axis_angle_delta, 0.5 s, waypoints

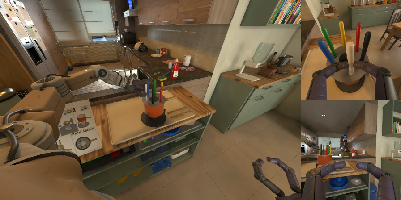R 470 -148 226, 68 69 26, 72 -70 -2, 23, tips 0 -20 130, 0 19 130. L 539 425 243, 62 -60 -51, -69 -72 1, 8, tips 0 12 130, 0 -12 131. Base. Head 37 35. Camera 89 55 602, 65 49 -58, 60 -80 0

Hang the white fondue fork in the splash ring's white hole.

right position: 0.0 0.0 0.0; rotation: -0.20 0.98 -0.01 0.1; thumb: 0.0 0.0 0.0; index: 0.0 0.0 0.0
left position: 0.0 0.0 -0.4; rotation: 0.41 -0.16 0.90 0.1; gripper: 0.0; thumb: 0.0 -0.2 0.0; index: 0.0 0.4 -0.2
base: 0.0 0.0 0.0
